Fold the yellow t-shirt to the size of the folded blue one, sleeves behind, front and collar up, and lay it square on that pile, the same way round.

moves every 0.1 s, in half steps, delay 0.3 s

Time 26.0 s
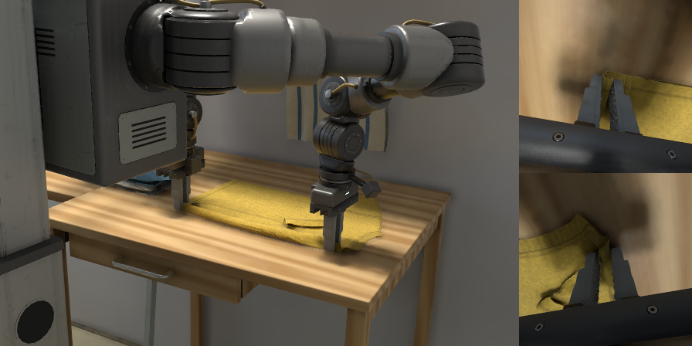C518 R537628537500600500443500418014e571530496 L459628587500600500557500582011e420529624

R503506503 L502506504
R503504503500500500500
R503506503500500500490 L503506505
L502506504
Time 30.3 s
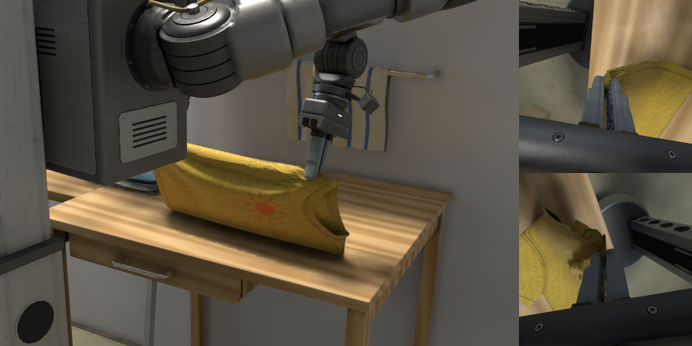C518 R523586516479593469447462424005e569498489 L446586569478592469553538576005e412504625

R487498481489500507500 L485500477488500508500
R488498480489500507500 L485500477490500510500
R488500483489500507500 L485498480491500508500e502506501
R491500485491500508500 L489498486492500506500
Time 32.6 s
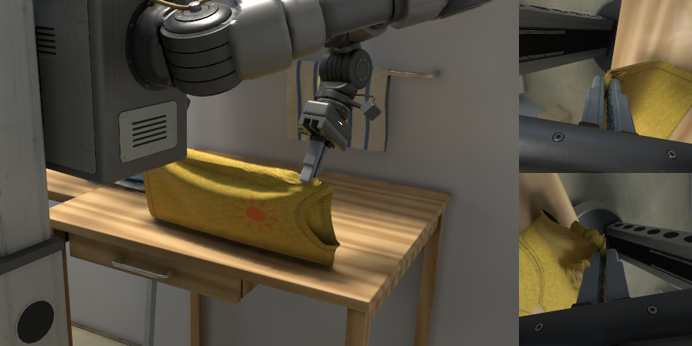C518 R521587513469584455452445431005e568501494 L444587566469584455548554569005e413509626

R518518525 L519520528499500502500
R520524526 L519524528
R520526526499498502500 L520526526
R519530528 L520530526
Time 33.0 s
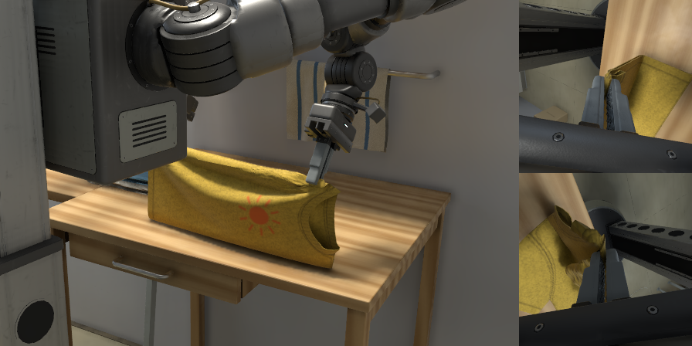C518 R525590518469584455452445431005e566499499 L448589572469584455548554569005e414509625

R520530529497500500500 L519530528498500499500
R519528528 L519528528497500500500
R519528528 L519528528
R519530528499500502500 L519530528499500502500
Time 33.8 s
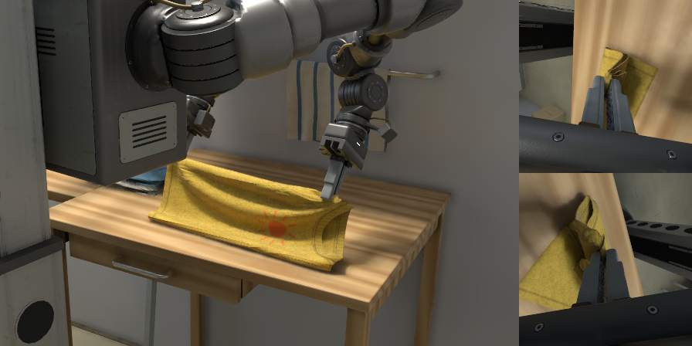C518 R533601530468582453453443432005e562507512 L456601583468582453547557567005e422515622

R517530524499500502500 L518530525499500502500
R517530524497500503500 L517530524499500502500
R516528521496500502500 L515528523496500502500
R514526521496500502500 L515528523
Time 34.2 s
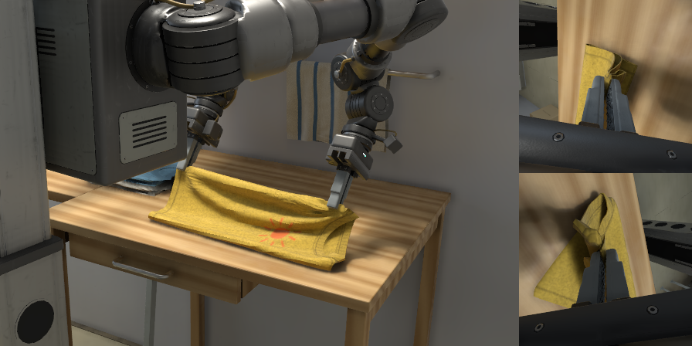C518 R537608536467581452454442433005e559512519 L460608589467581452546559567005e428519619

R514526521 L514528521497500503500
R513526519496500502500 L513526519497500503500
R512526517 L515524517
R512524517496500502500 L512522517499500502500
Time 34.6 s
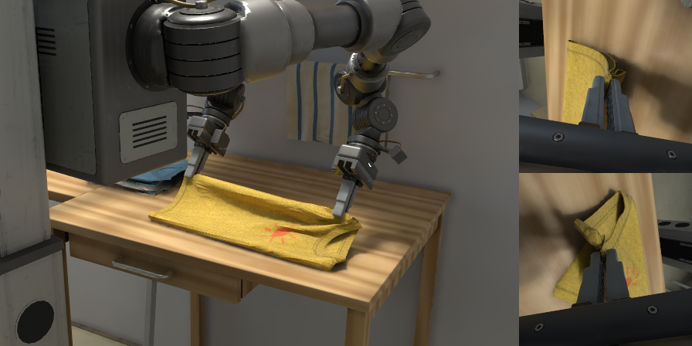C518 R540614541465579450455439435005e554518527 L463614594466579450545561565005e435523614

R511522514 L510522516497500503500
R511518514499498502500 L509520515
R508516512499498502500e471542526 L507518511498500499500
R504510508e479538516 L503510505
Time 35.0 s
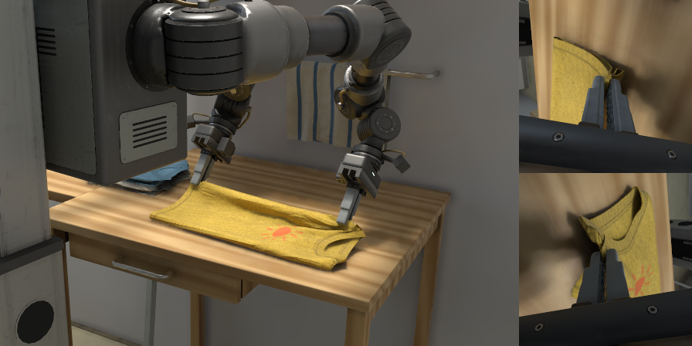C518 R543619545464578448455437436005e547525534 L466619598464578448544563564005e442529607

hold
hold
hold
hold
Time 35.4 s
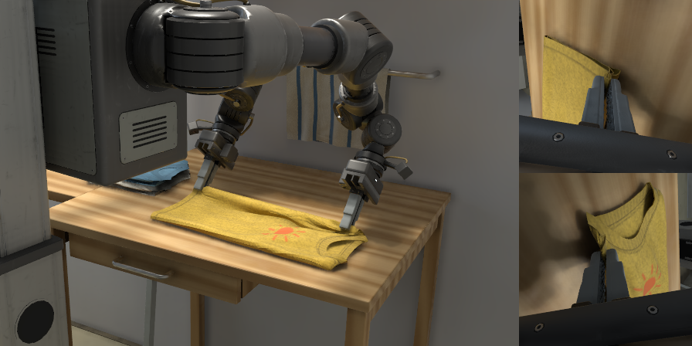C518 R545623547464577447457436437005e542532539 L468623600464577447544564563005e445533603

hold
R500504497505500497500 L503504505505500497500
R503504500512500492500 L505506509511500493500
R503504503516500490500 L505504509515500491500
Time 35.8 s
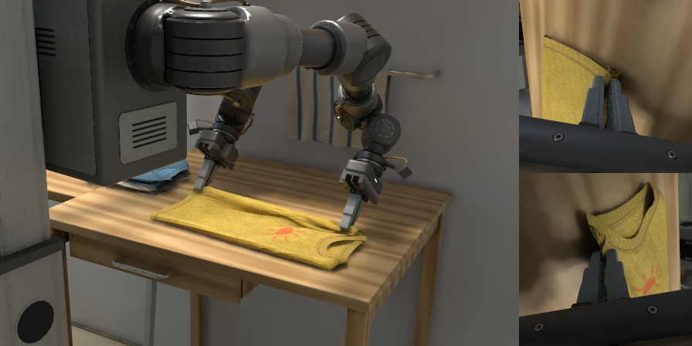C518 R545623547464577447457436437005e542533539 L468623600464577447544564563005e445533603

R502502504516500490500 L506504508516500490500
R502502504514500489500 L507504511517500488500
R503502505516500490510 L507504511516500490500
R502504504516500490503e529480464 L505502509516500490500
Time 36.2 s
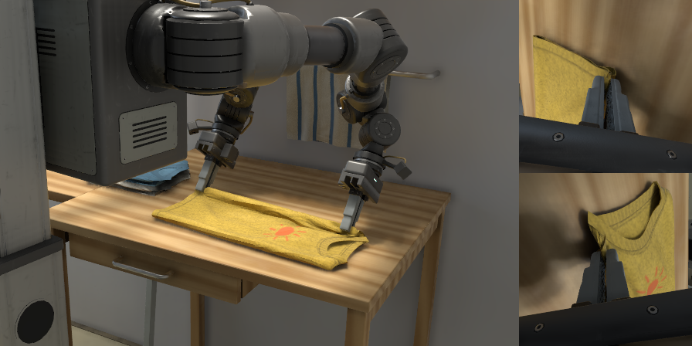C518 R545624547468582453454443432005e549530532 L469624602467582452546558567005e443532606

R505504504516500490506 L503502505513500490506e469498526
R503502505513500490500 L502502504513500490500
R503502505513500490510 L502504504513500490511
R502502504515500491500 L503502505513500490500
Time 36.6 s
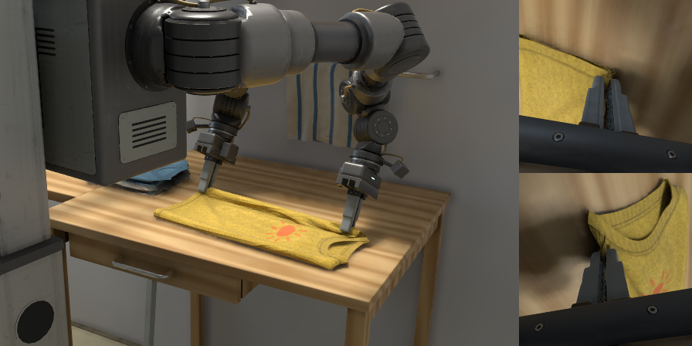C518 R546624548474589462450454427006e556526524 L470625604474589463550546573005e436529612

R502502504515500491506 L505500504513500490506
R503502505513500490500 L505500504515500491500
R503500505513500490500 L503502505513500490500
R507500511511500493500 L507502511509500492500
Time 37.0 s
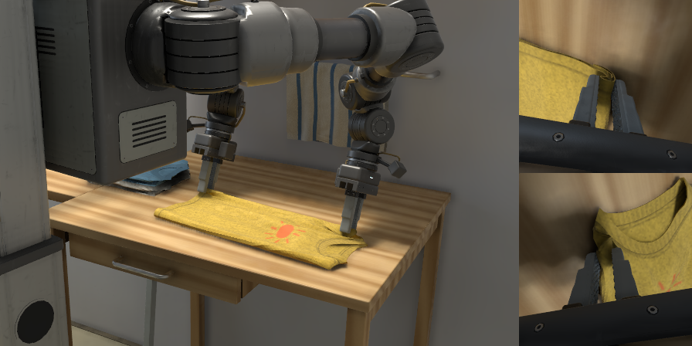C518 R547625549481594472447466422016e560524518 L471625605481594472553534577016e430528617

R510500516509500495500 L510500516508500494500
R512500517507500495500 L512500517507500495500
R513500516507500495500 L512500517507500495500
R512500517507500495500 L512500517508500496500
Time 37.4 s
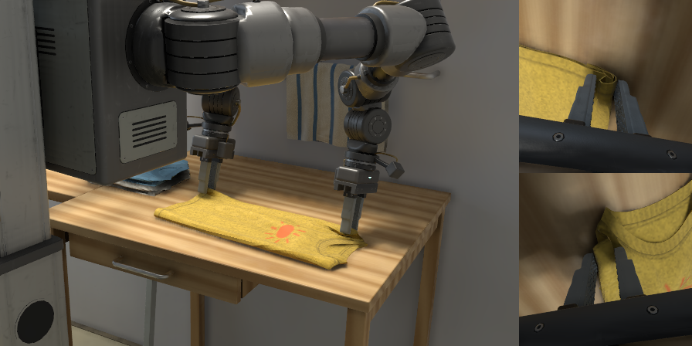C518 R547625551487597481445477420022e563523514 L472625606487597480555524580022e427527619

R512500517508500496500 L512500517509500495500
R512500517508500496500 L512500517508500494500
R512500517508500494500 L512500517507500495500
R510500519508500494500 L512500517507500495500
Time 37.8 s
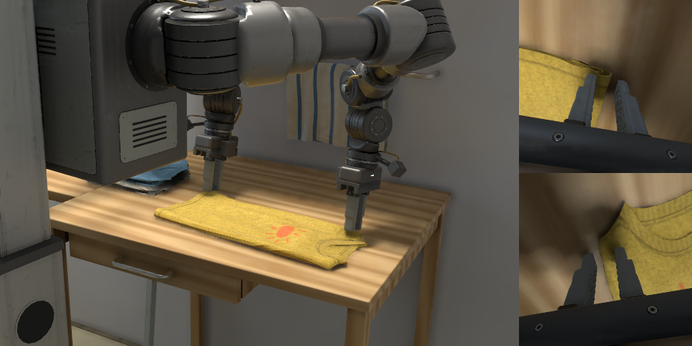C518 R550625554491598485444483419022e563523514 L474625610490598486556517581022e427527619

R512498517507500495503 L512498517507500495500
R508490509505502497500 L507488511505500497500
R503478505505500497505 L503478505505500497505
R502468501505500497500 L500468503505500497500
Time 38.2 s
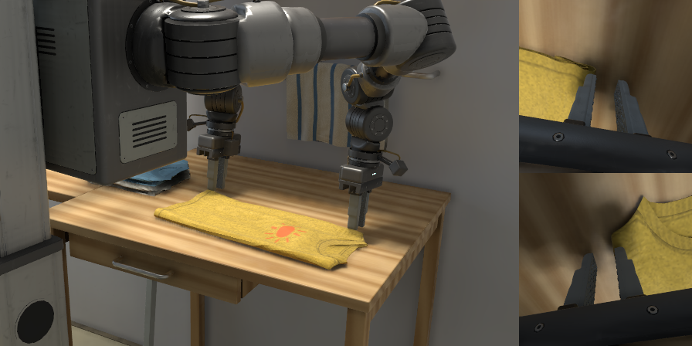C518 R552625558494599491444489418022e563523514 L477626613494599491557511582022e427526619

R502462501505500497504 L502462501505500497508
R500458503505500497500 L502458501507500495500e489464504
R500460503505500497500e503468487 L502460501505500497500e492466504
R502466501505500497500 L500466503505500497500e493472502
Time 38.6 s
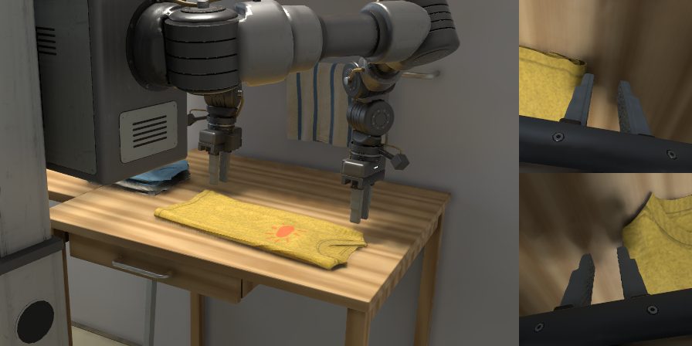C518 R554622560497600495443494418027e564520512 L478622615497600495557506582027e426523620

R502470504 L502470504
R500486500501500498500 L499486502501500498500
R500494500501500498503 L500494500500500500503
hold
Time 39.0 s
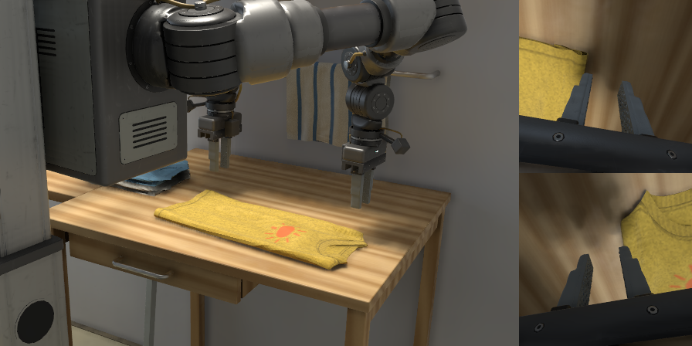C518 R554613560499600499443499418031e565514509 L479613616500600499557501582030e424516621

hold
hold
hold
hold
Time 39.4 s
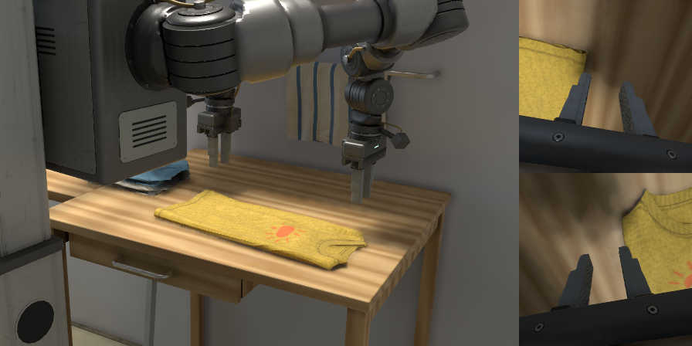C518 R554611560500600500443500418032e565513508 L478611616500600500557500582033e424515621

R491500498500494500500 L505500494500506500500
R481500495500486500500 L510500488500514500500
R472500493500482500500 L514500483500518500500
R469500493500480500500 L515500481500520500500
R468500492500476500500 L518500481500524500500
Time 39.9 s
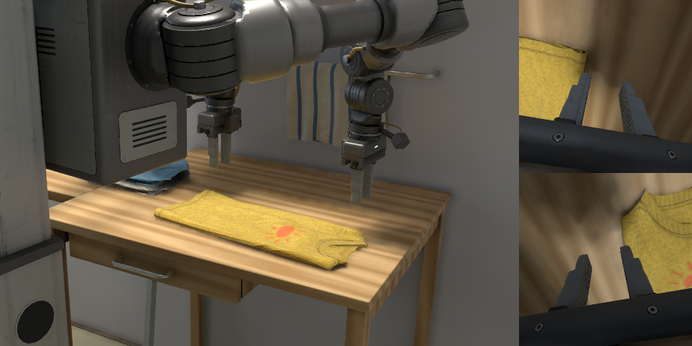C518 R554611560500600500445500417034e565513508 L479611615500600500558500581033e424515621

R464500491500474500500 L519500480501526498500
R460500488500474500500 L519502477501526498500
R458502489500472500500 L520502475500528500503
R455502489499470502500 L521502474500530500500
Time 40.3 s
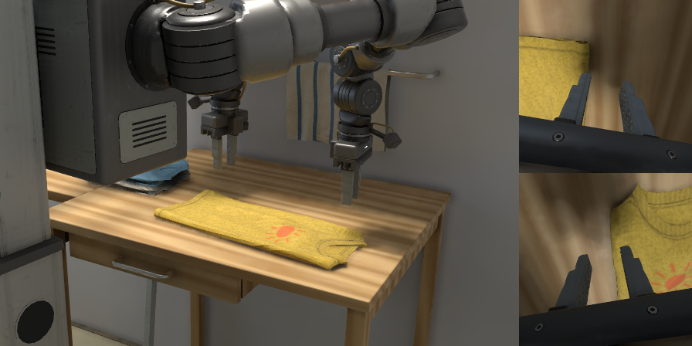C518 R547612559500600500458500409034e565512508 L482611612500600500570500572033e428515618

R455502489499468502503 L526502472500532500500
R453504488500466500500e488490518 L526502472500534500500
R450504485500466500500e489496520 L525504469500534500500
R449504487500466500500e488500521 L525506469500534500500
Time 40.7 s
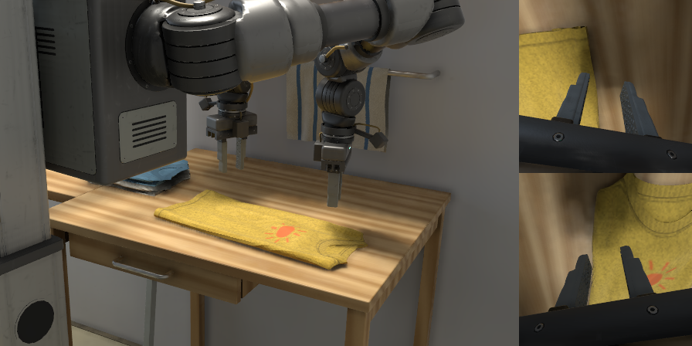C518 R539612556500600500477500403034e564512510 L486612607500600500583500556036e432514615

R447506485500464500500e485502524 L525506469500536500500
R447508485500464500500 L525508469500536500500
R447508485500464500500 L528506469500536500503
R449510487500464500500 L528510469500536500500
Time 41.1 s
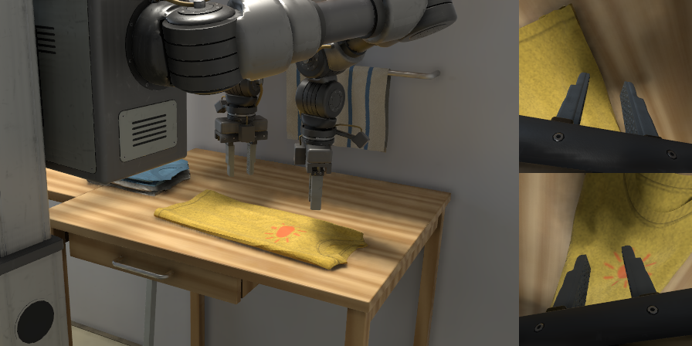C518 R528613554500600500502500400037e562511514 L492613600500600500594500533036e438514609

R449510487499464502503 L527510467500536500500
R449510487499464502500 L525510469498534499500
R449512487500466500500 L526510472498534499500e520516478
R452512486500468500500 L524512473501534498500e519524480
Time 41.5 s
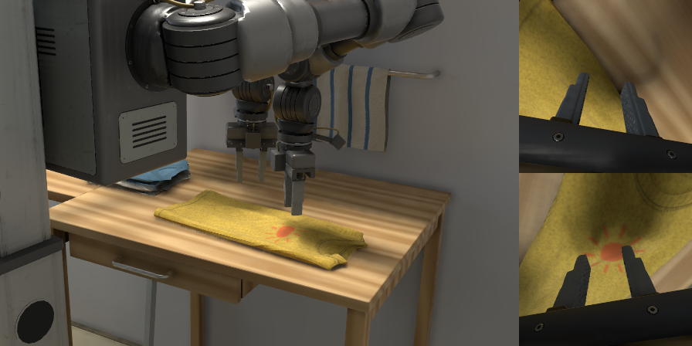C518 R517615551501600500528500404037e558512520 L498614594500600500600500507039e445514603

R452512486500468500500 L523512472501532498500e519524477
R455512489500468500500 L523512472500530500500e521516471
R458512489500470500500 L523510475500530500500e519520474
R462510490500474500500 L522510476500528500500e517524475
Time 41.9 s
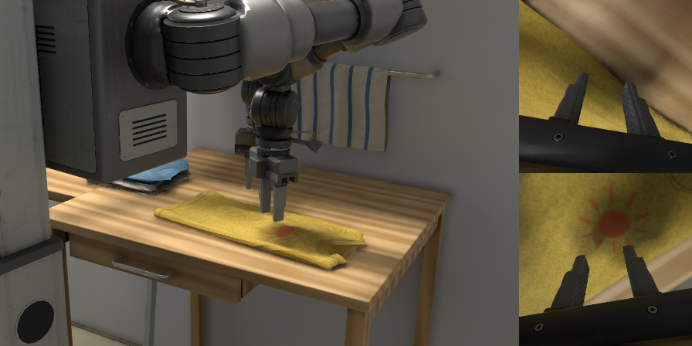C518 R507617548500600500552500414040e553514527 L503617588500600500598500482039e449517598

R462510490500474500500 L519512477500526500500e516524477
R465510492500476500500 L518510478501524498500
R468510489500478500500 L516510480500522500503
R472508493500482500500 L514508483500518500500
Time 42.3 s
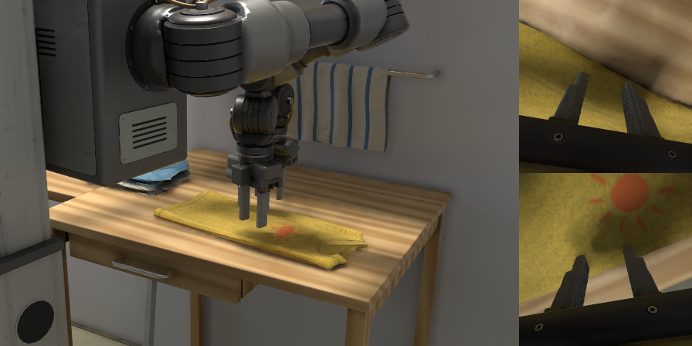C518 R498620546500600500569500427040e547517534 L508619582500600500592500461039e453522592

R477508494500484500500 L511508486500516500500
R485504496499490502500 L506504492e506510492
hold
hold
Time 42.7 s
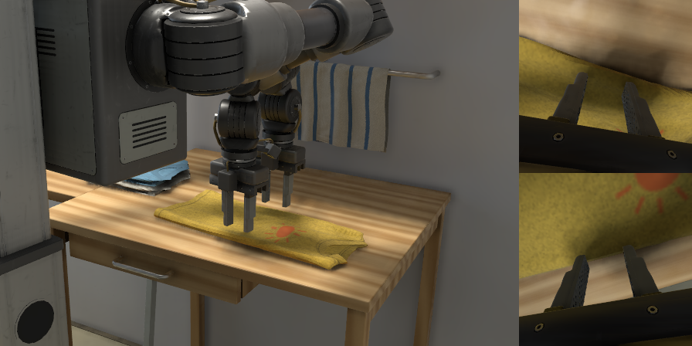C518 R491622544501600500580500440040e542520539 L511621578500600500585500447042e457524587

hold
hold
hold
R500506500 L500504500
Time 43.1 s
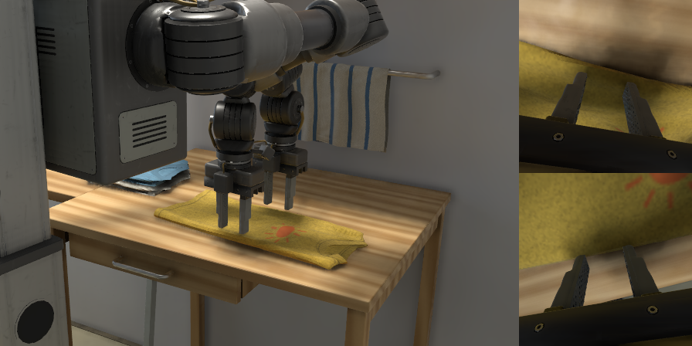C518 R489622543500600500582500443040e541521540 L512622577500600500582500443042e457526586

R500510500 L502510501
R502514501 L503516503
R500518503e495512506 L503518503
R500520503 L502518504e501526498
R502518501 L500518503e498526499
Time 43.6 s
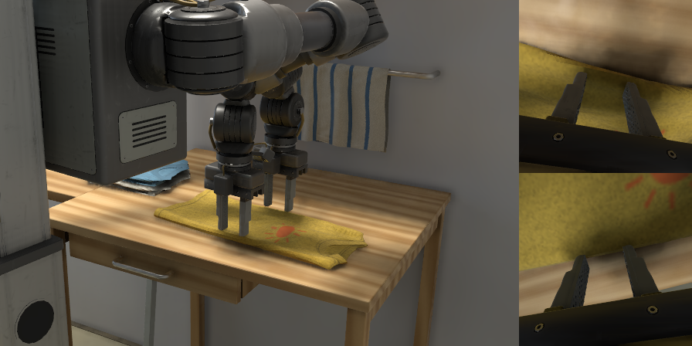C518 R489624543500600500582500443040e541522540 L512623577500600500582500443042e457526586

R502514501 L502516504500500500497e497524497
R502510501 L503512503e498520496
R500508500
hold
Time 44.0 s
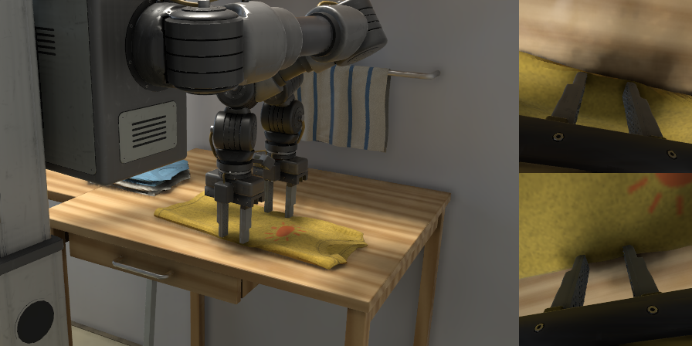C518 R490627544500600500582500443040e541525540 L513627578500600500582500443042e458531585

hold
R500508500500500500500
hold
L500504500500500500503
hold
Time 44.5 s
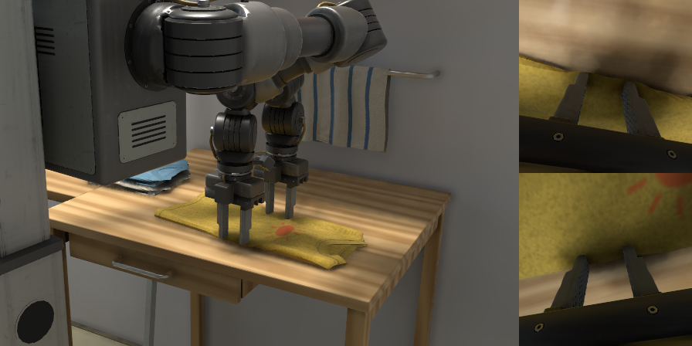C518 R489628544500600500582500443040e541525540 L513628578500600500582500443040e458533584

hold
R500508500500500500496 L500506500500500500493
hold
hold
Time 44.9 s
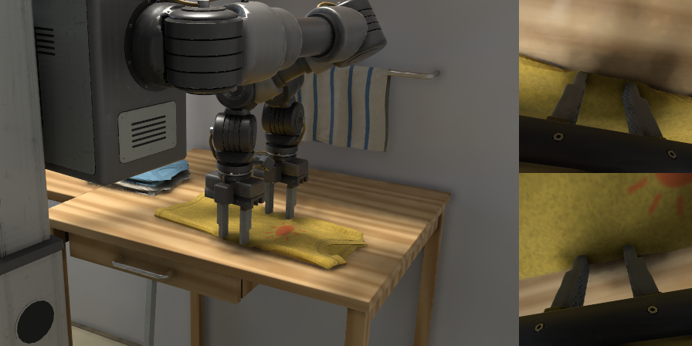C518 R489628544500600500582500443040e541525540 L513628578500600500582500443042e458533584

hold
R500506500499500502494 L500504500500500500495
hold
hold
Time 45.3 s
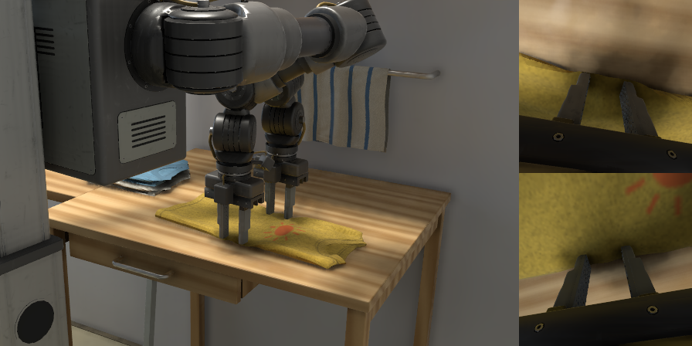C518 R489628544500600501582500443037e540525541 L513628578500600500582500443036e458533584

R503508500498500499494 L500504500500500500494
hold
R500506500500500500495 L502506501500500500495
hold
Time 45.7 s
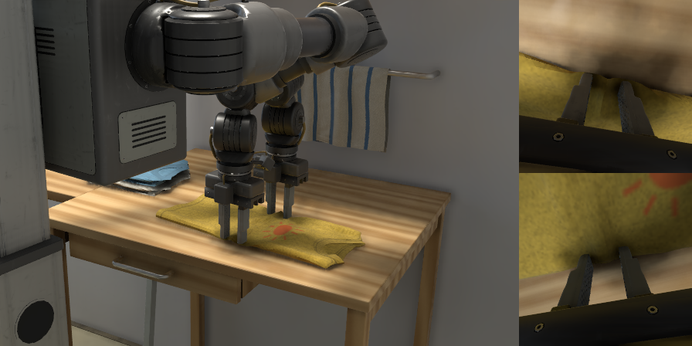C518 R489628544500600500582500443026e541525540 L513628578500600500582500443025e458533584

hold
R503508500500500500494 L500504500500500500494
hold
hold
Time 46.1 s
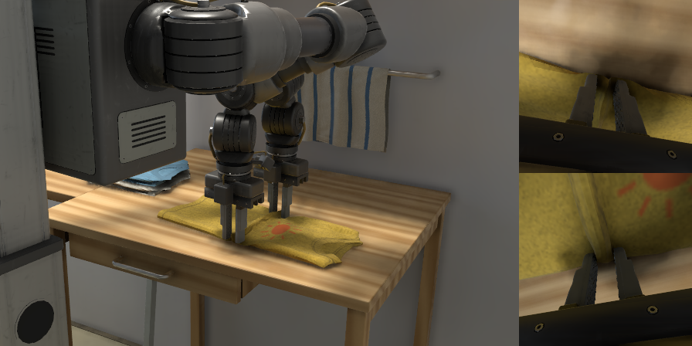C518 R489628544500600501582500443021e540525541 L513628578500600500582500443021e458533584

R500508500497500500495 L500506500500500500495
hold
hold
R503506500500500500496 L500506500500500500496
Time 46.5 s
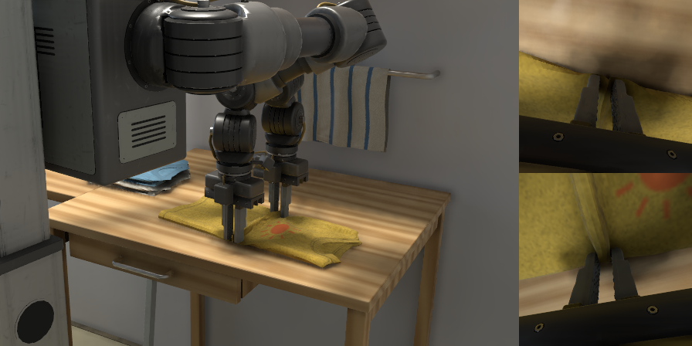C518 R489628544500600501582500443011e541525540 L513628578500600500582500443011e458533584

L500506500500500500496
hold
hold
hold
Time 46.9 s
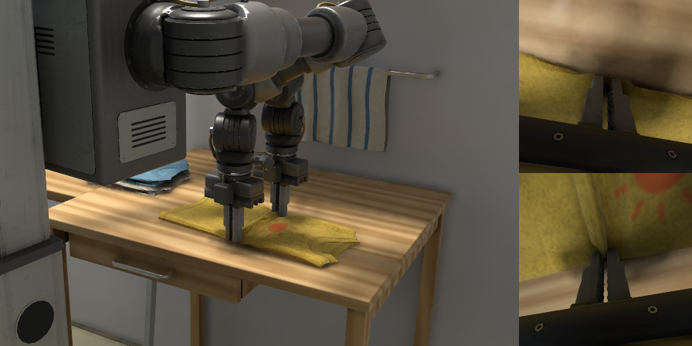C518 R489628544500600500583500444006e540525541 L513628578500600500582500443007e458533584

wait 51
R500498500 L499496502500500497500
R500488500500500497500 L499486502499500494500
R500478500 L500478503499500492500
R500472500501500496500 L500472503499500492500
R500470500 L500470500499500492500
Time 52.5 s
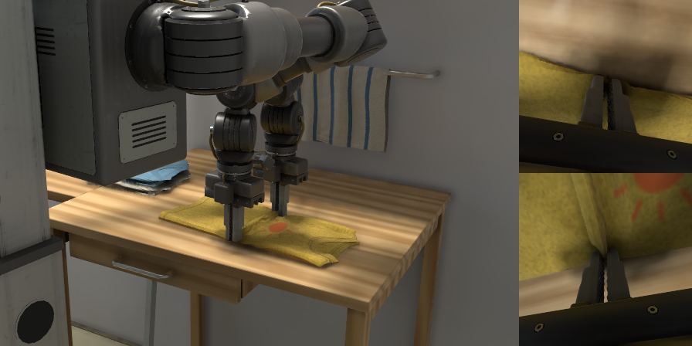C518 R489627544500600500582500443006e540525540 L513627578502600500582499443007e457533585

R500470500503500497500 L501468498499500489500
R500468500501500496500 L500468500499500489500
R500466500501500496500 L500466500499500489500
R500464500501500496500 L499464502499498489500
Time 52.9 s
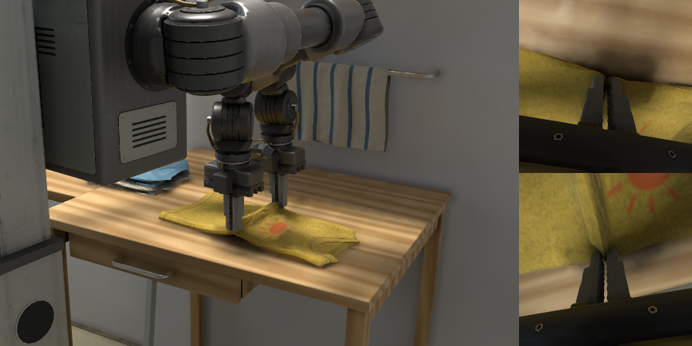C518 R490621544503600501582498443005e539520542 L513621578508600500582493443007e454529592

R500464503503500497500 L500462503499498489500
R500462503501500496500 L502462501499500489500
R500462503501500496500 L502462504499500486500
R502462504501500496500e486454499 L501462506499498486500
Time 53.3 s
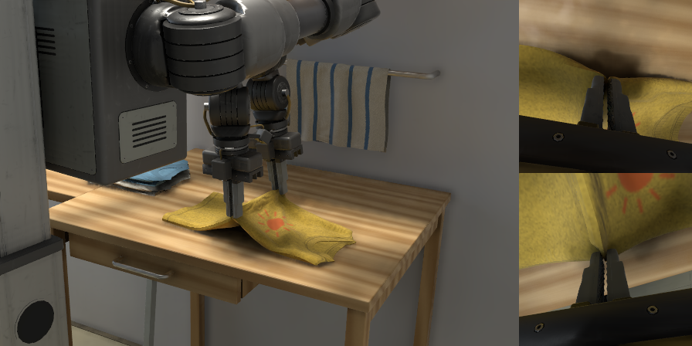C518 R490614544506600502582497443005e537513542 L513614578516599499582486444007e449524598

R501462506503500497500 L502462507499498486500
R502460507503500497500 L502460507499498486500
R504458508501500496500 L504458508499498486500
R504458508501500496500 L504458508499498486500
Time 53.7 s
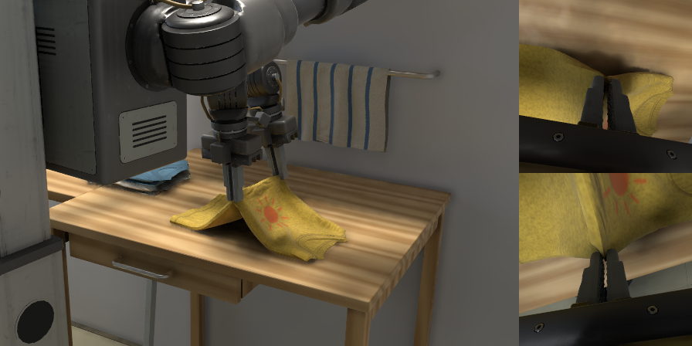C518 R490606545509600504582495443005e534504542 L514606579526597499580478445007e444520604

R502460510504500495500 L502458510499498486500
R502460510504500495500 L502460510499498486500
R502460510501500496500 L504460508499498486500
R502458510503500497500 L502460510499496486500
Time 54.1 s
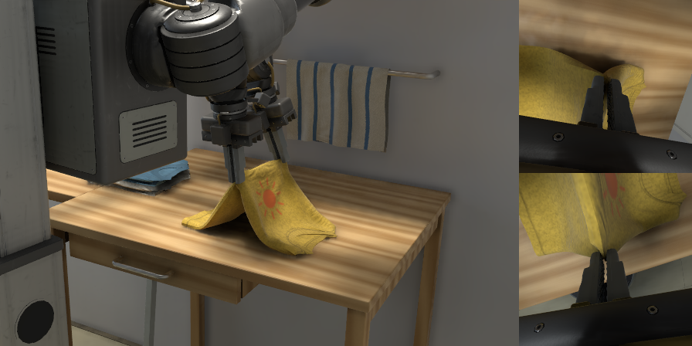C518 R491597547512599505582493443005e532495540 L514597581536593498578469446007e439516610

R502460510504500495500 L502460510499496486500
R502462510504500495500 L502462510500498487500
R501462511504498495500e487460484 L501462511499498489500
R504464511 L502462510499496489500
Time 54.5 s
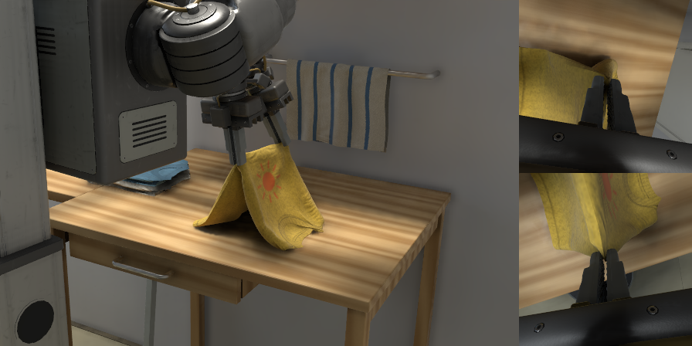C518 R491589549514599507582492443005e531487538 L515588583545589498576461448007e433513614

R502464510501500496500 L502464510499496489500
R502466510504500495495 L502468510499498489500
R501468511504500495500 L504468511499498489500e482486509
R502470510 L502470510500498490500
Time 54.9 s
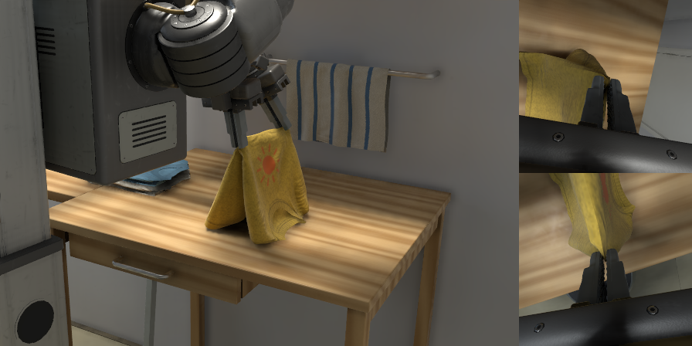C518 R492581551517598510582491444005e529479534 L515580585553585499573454450007e428511617

R502472510503500497500 L502472510500498490500
R502474507 L502474510499498492500
R501478508503500497500 L501478508499498494500
R501486506 L499486504501498496500
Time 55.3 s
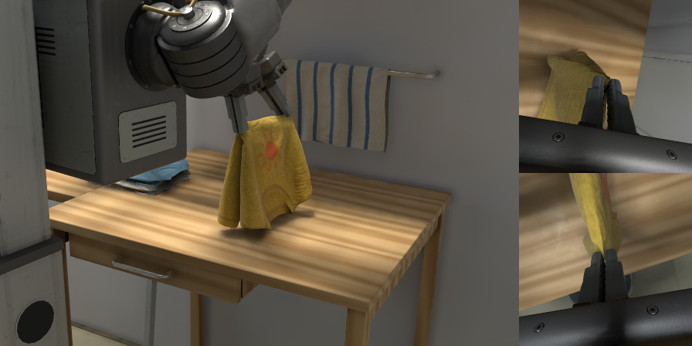C518 R492574553520597512582490443003e527473531 L516574587559581500570448451006e424508619

hold
hold
hold
hold
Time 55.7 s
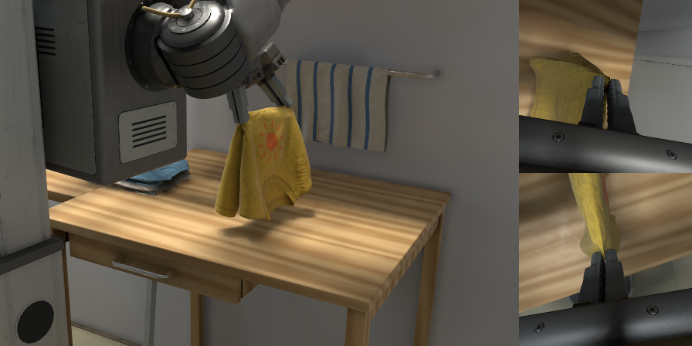C518 R492570555522597513582489443003e526470529 L516570589562578501569446452006e422507621

L500500500
hold
hold
hold
